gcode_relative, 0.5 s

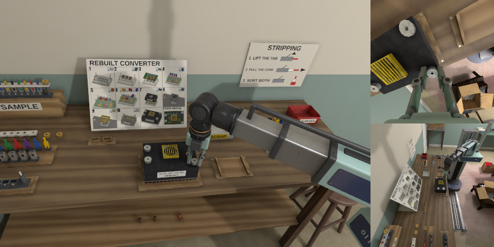R 562 -397 107, 0 0 -100, -92 40 0, 23. Base. Camera 742 155 753, -18 -74 -64, -98 15 9

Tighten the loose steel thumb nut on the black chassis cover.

G91 G1 X-0.3 Y0.2 Z-0.1 A0.0 B0.0 C-63.3 S0.0
